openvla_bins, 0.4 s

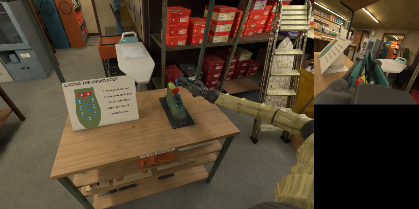R 152 -156 942, -87 -47 16, 44 -57 69, 5. Camera 716, 0 -77 -63

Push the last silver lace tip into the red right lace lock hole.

127 133 131 128 128 128 0
